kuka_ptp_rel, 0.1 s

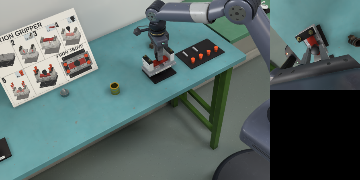R joints -19 49 55 0 76 129, 605 190 105, 0 0 -100, 94 -34 0, 30. Torso joints 471. Base. Camera -203 880 1030, 57 -38 -73, -63 -77 -9

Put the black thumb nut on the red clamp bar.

PTP_REL {A1 -0.03, A2 -0.08, A3 0.15, A4 -0.10, A5 -0.20, A6 8.20}
GRIP(0.4)
